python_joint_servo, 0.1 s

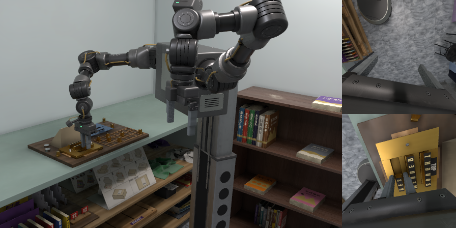R joints 82 45 -111 110 -67 -14 -52, 440 -313 54, -1 0 -100, 42 -91 0, 25. L joints -9 130 13 113 -74 36 126, 383 505 420, 0 0 -100, 0 100 0, 110. Torso joints 841. Base. Camera 888 1362 762, -46 -84 -30, -88 47 4
right.servo_j([1.430, 0.783, -1.936, 1.913, -1.164, -0.243, -0.911])
right.gripper.move(0.025)
left.servo_j([-0.157, 2.262, 0.228, 1.969, -1.288, 0.628, 2.199])
left.gripper.move(0.110)
torso.move(0.841)
base.move(0.000, 0.000, 0.000)

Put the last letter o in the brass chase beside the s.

right.servo_j([1.434, 0.780, -1.935, 1.916, -1.168, -0.241, -0.905])
left.servo_j([-0.157, 2.262, 0.228, 1.968, -1.288, 0.628, 2.198])
